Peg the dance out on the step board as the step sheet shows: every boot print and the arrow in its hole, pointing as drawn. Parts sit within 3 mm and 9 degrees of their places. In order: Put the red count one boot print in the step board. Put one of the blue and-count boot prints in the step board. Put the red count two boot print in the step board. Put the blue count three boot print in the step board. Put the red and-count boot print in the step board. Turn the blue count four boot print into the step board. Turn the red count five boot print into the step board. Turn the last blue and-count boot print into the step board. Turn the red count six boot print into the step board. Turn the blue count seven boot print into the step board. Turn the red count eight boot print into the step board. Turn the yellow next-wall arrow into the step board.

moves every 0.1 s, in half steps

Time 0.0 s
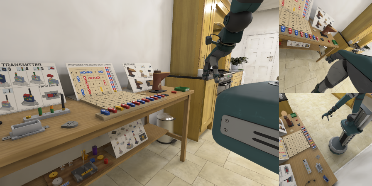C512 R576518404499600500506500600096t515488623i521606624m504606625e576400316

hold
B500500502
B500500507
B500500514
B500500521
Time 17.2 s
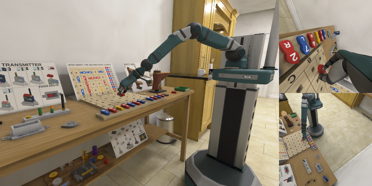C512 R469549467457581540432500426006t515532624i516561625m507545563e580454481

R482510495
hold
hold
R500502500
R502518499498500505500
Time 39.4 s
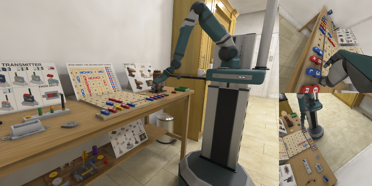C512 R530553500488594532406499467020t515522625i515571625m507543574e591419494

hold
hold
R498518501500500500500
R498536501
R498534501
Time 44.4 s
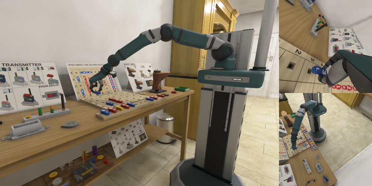C512 R426548480488594533406500467012t515528624i515566626m507545563e538458469

hold
hold
hold
hold
R499530498502498504500
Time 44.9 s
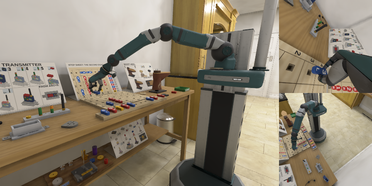C512 R426548479488594533406499467012t515528624i515566626m507545563e537458468

R502554499502498505500
R502552499502498505500
R499528498
R500514500
R500510500
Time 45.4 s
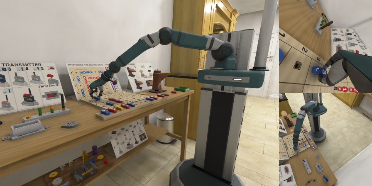C512 R426557480485593534406497465012t515528624i515566626m507545563e536463468

R500512500
R500510500
R500510500
R498508501
hold
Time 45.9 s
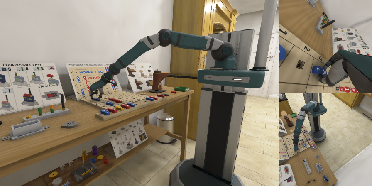C512 R426560480485593534406497465012t515528624i515565626m507545563e535465468

R500502500
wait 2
R500500500t500505499i501494499
R500498500t501500500i500499500
R500494500t500498500i500502500
R500488500t500496500i500504500
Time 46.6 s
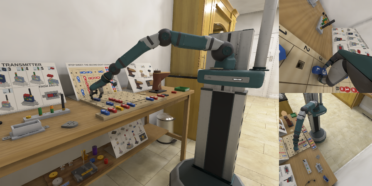C512 R426559480485593534406497465015t515526624i515567626m507545563e535465468

R500476500t500494500i500507500m500500502
R504466498t500501500i500499500m500499505
R517464488502496499500t500504500m500499507
R534466474504492500500m499499507
R557472457505488502500m499500505
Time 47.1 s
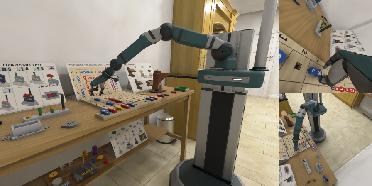C512 R429552477483592535407497463014t515526624i515568626m507543570e538456467

R577476446508484503500
R588484438511480504500m500500502
R591490435511480504500m500500502
R591496435510480502500
R589498434510478502500
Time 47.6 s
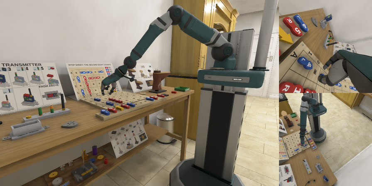C512 R451547462473588539415497448013t515527624i515567626m506543574e548436460

R590502433511478504500
R590506433509478505500
R589512436509478505500
R584518438509478505500
R567526450508480503500
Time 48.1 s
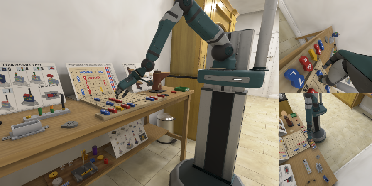C512 R473549445461583540427498431013t515527624i515567626m506543574e555427452

R549528463505486502500
R526520480503492501500
R509508491
hold
hold
hold
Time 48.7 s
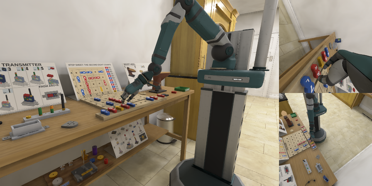C512 R480553440457581539432499426013t515527624i515567626m506543574e555428449

hold
R500518500
R498536501501500502500
R498536501
R500522500t500505500i500493499
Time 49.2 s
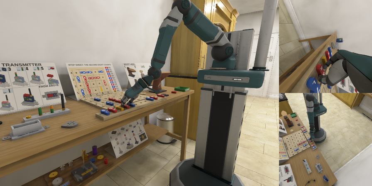C512 R479559440456581539432499426013t515527624i515567626m506543574e552432449

R502510499
hold
Rt500504500i500498500
R500500500t501503499i501497499
Rt501506498i501493498m500500498
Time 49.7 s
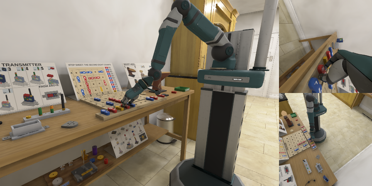C512 R480560440456581539432499426006t515532624i516562625m506543574e551433449

Rt501509497i501490497m500500497
Ri501491497m500500497
R500496500t501510497m500500497
R500490500m500500497
R500478500m500500497
R498468501t501509498m500500497
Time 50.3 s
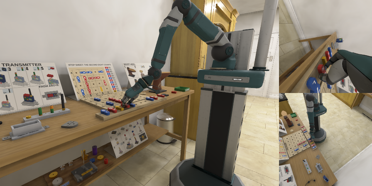C512 R480558440456581539432499426005t515533624i516561625m506543569e552431449

R482464504501500502500
R461464506503500503500i502491498m500500497
R435468512503500503500
R417472515504502505500m500500497
R407476518505502506500
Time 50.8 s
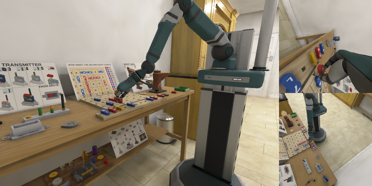C512 R467549442454579541432499427005t515532624i516561625m506544565e553430451

R402480520505500506500
R401484518505500506500m500501499
R399488519505500506500
R402494520505500506500
R407502518505500506500
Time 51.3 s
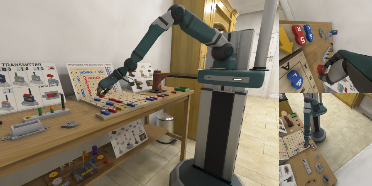C512 R441545448451575545432500427005t515532624i516561625m506544563e545440453

R424512512505500506500
R445518509
R471514504502500504500
hold
R499500498
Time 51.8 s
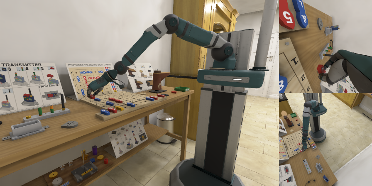C512 R429548450449572547432499427005t515532624i516561625m506545563e540450454

hold
hold
B492500500
B479500500
B463500500
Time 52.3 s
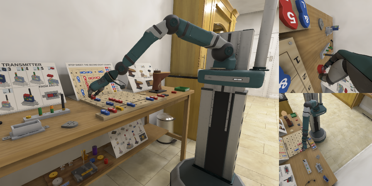C512 R431548452449572547432499427005t515533624i516561625m506545563e543450457

B451500500
B443500499
B441500499
B442500499
B448500500
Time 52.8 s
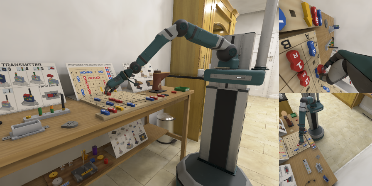C512 R450548474449572547432499427005t515532624i516561625m506545563e562450478

Rt502509497i500491497 B457500500
B471500500
B486500500
hold
hold
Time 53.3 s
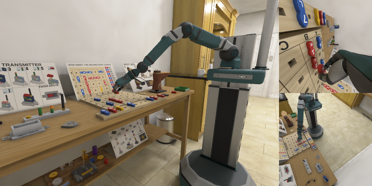C512 R459548484449572547432499427005t516532624i515561625m506545563e571450487

hold
hold
hold
R500500500
hold
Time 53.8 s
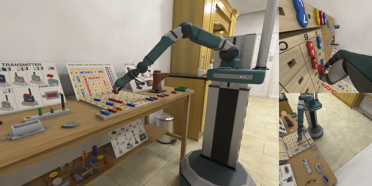C512 R459548484449572547432499427005t516532624i515561625m506545563e570450487

hold
hold
R481498506501500502500
R460498514503500503500
R443506519503500503500
R437514520503500503500
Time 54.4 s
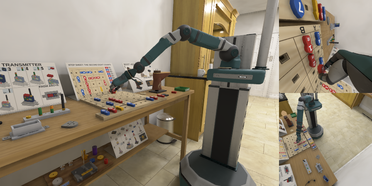C512 R452548486448570548432499427005t516532624i515561625m506545563e568456488

R442520517503500503500
R454522514502500504500
R473516508502500504500
hold
hold
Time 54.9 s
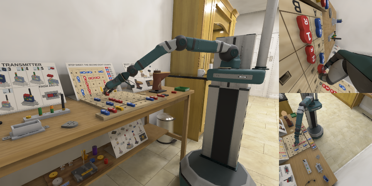C512 R442552489447568550431500427005t516532624i515561625m506545563e564470490

hold
R500512500501500502500
R500524500t500509498
R500526500501500502500
R500520500
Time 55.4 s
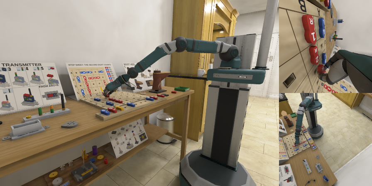C512 R442556489446568550432499427005t516532624i516560625m506545563e564472489

R500514500
R500510500
R498510501
R498510501
R497510503501500502500
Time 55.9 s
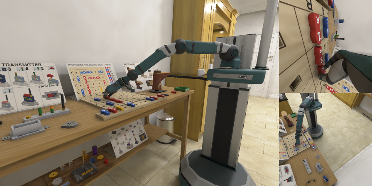C512 R442559490446567550432499427005t515532624i516561625m506545563e564475490

R497508503
hold
hold
hold
R500500500t501505499i501495499
R500498500t501500500i500499500
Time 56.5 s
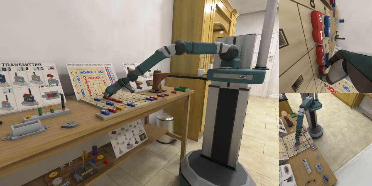C512 R441560490445567550432499427005t515532624i515561625m506545563e563477490

R500494500t500498500i500502500
R500488500t500496500i500504500
R500476500
R502466499m500500501
R519462498i500502500m500500502
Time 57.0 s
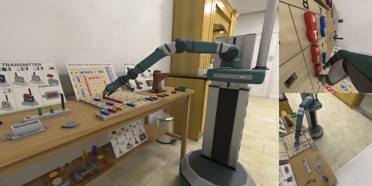C512 R441555490445567550432499427012t515528624i516565626m506545563e564473490

R544468496499500498500t500499500m500499507
R569472493497500497500m500499505
R588478491496502495500
R601482492495502494500m500499504
R606488492497500493500
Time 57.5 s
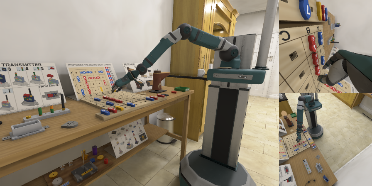C512 R460549487447569549431498427012t515527624i516566626m506543570e570450489

R608492491497500493500
R607496489495500494500m500501502
R607498489495500494500
R606500492495500494500
R606502492m500501501
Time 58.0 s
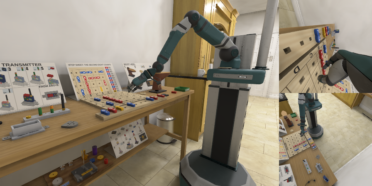C512 R488547484450573546431499427013t515527624i516566626m507543573e581433487

R606506492497500493500
R605510490497500493500
R599514491498500495500
R580522493498500495500
R557528496498500496500
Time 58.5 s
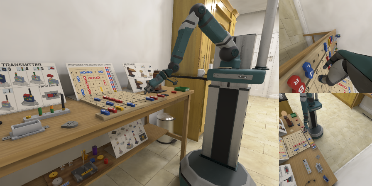C512 R512550482452576543432499427013t515527624i516566626m507544574e587425486

R530520498
R511508500
hold
hold
R500520500
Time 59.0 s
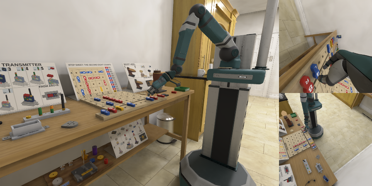C512 R518553481453577543432499427013t515527624i516566626m507544574e587426485

R500538500
R497536499
R497522499t500505500i500495500
R502510499498502501500
R502504499t500505500i500495500
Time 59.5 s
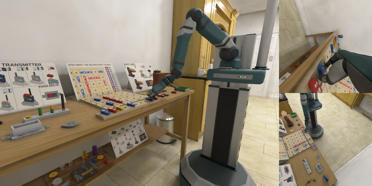C512 R518560481453578542432499427007t515531625i516563626m507544574e582432485

R500502500500500500500t500505500i500494500
Rt500502499i500497499
Rt501506498i501493498m500500498
Rt501510497i502490496m500500497
Rm500500497
R500496500t501511497i502490497m500500497
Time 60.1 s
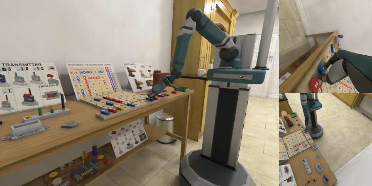C512 R518560481453577543432499427005t515532624i516560625m507544571e582432485

R500488500i501490497m500500497
R500478500m500500497
R498468501499502498500m500500497
R489462514492510497500
R476460530487520495500m500500497
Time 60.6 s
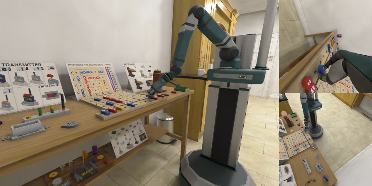C512 R517555481454578542431499428005t515532624i515560625m507544567e586427486

R466464542482526495500
R461470546478530495500m500500497
R460476549478532495500
R461480550479532496500
R460482553479530496500
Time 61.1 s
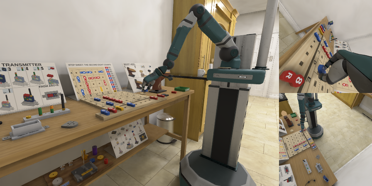C512 R508547493469588536414490450005t515532624i515560625m507544564e589424493

R460482553479532496500
R460484553477532497500
R462486552477532497500
R462488552478530499500
R460488553478530499500
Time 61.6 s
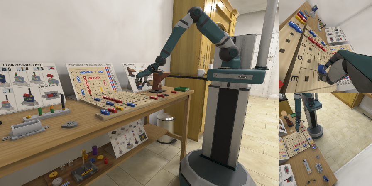C512 R498543506481595524403486479005t515532624i515560625m507544564e587425499

R461490555478532499500
R461492555478532499500
R461494555478530499500
R461494555478530499500
R461498555478532501500
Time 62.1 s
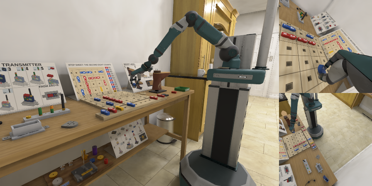C512 R488542519487599508402486510005t515532624i515560625m507544564e584430505

R461502555478532501500
R465510553480528500500
R471518544483524501500
R484514527490516502500
R494506511
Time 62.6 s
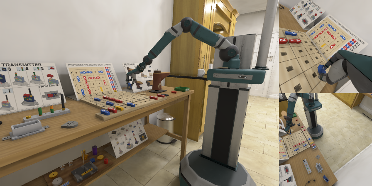C512 R480544530487599495407490535005t515532624i515560625m507544564e579437511

hold
hold
B503500500
B512500500
B525500500
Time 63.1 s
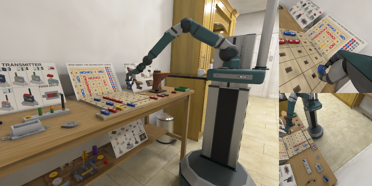C512 R479544530486599494407489535005t515532624i515560625m507544564e578438509

B539500500
B550500500
B558500500
B563500500
B565500500
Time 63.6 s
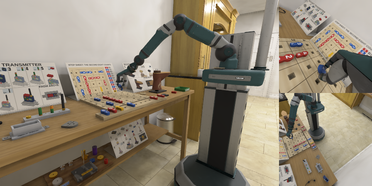C512 R461544510486599495407489535005t515532624i515560625m507544564e560438490

B563500500
B558500500
B551500500
B541500500
B528500500
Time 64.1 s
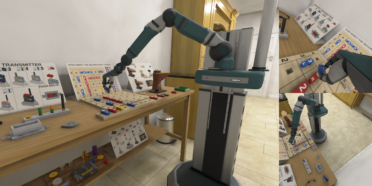C512 R441545489486599495407489535005t515532624i515560625m507544564e541438469

B514500500
hold
hold
hold
hold
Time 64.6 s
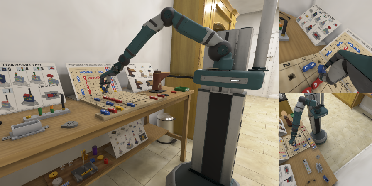C512 R439544486486599495407489535005t515532624i515560625m507544564e539438467

R494496520494510501500
R486492541487520501500
R481496555483526501500
R479502556483528501500
R478508558481528502500
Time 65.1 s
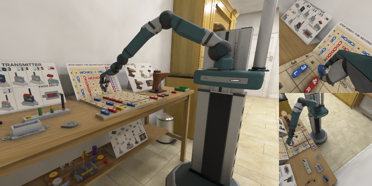C512 R435544496484598486414493551005t515532624i515560625m507544564e537441471

R481512559481528502500
R482518557484526503500
R485520549486522504500
R491514528492514501500
R499506512
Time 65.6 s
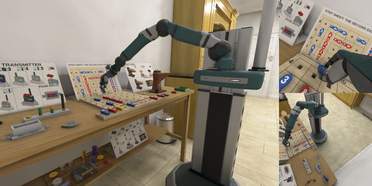C512 R431548507479595477427500568005t515532624i515560625m507544564e535450477

hold
hold
R499512503503498501500
R498524501504496500500
R498526501
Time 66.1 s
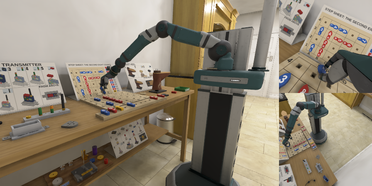C512 R431550508479595478426499567005t515532624i515560625m507544564e534452477

R500520500
R498514496
R495508494
R494506492498500501500
R495506494
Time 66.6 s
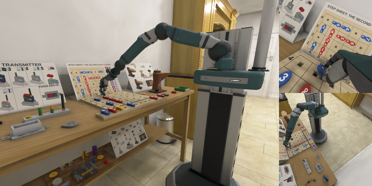C512 R430554507479595478426499567005t515532624i515560625m507544564e533455477

R495506494
R494508492499500503500
R494510492
R494510492
R495510494
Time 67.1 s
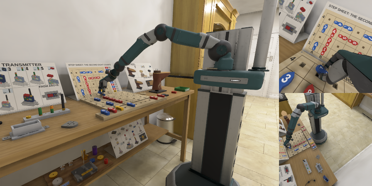C512 R428555505478595477426498567005t515532624i515560625m507544564e532457476

R495510494
R493508494
R495508494498500501500
R496510495
R496512495
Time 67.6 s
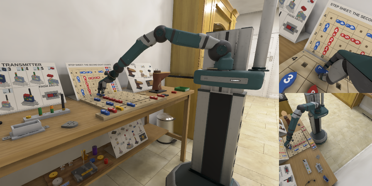C512 R427558504477595477426499567005t515532624i515560625m507544564e531459476

R496512495
R498512495
hold
hold
hold
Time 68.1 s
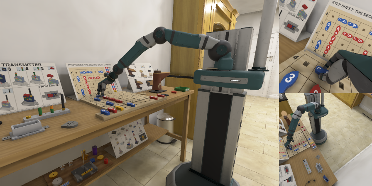C512 R426560503477595476426499567005t516532624i516560625m507544564e530461476

Rt500505499i501495499
R500498500t499500500i500499500
R500494500t500498500i500502500
R500488500t500496500i500504500
R500476500
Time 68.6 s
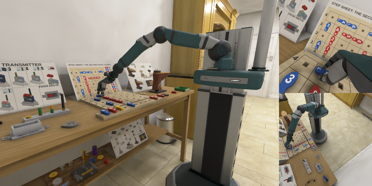C512 R426558503478595476426499567010t515529624i516564626m507544564e530460476

R501466497m500500501
R509462481506490499500i500502500m500499505
R517468460513480499500m500499504
R523474444516474497500t500499500
R528482435518470496500m500498504
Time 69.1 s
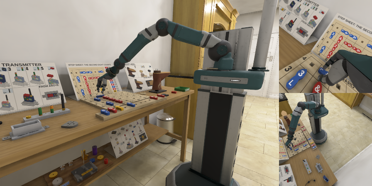C512 R430550495482597482417494555012t515528624i516566626m507543568e533450472

R530486434520468495500
R530490434521468497500
R529492432521468497500m499500502
R529494432521468497500
R527494433521468497500m500501501
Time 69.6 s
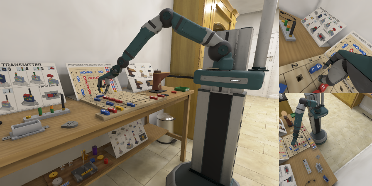C512 R438548479487599497404488527012t515527624i516567626m506541572e537440464

R529496432521468497500m500501501
R530498434521468497500m500501501
R529498432520468500500m500501501
R530498434520468500500m500501501
R530498434520468500500m500501501
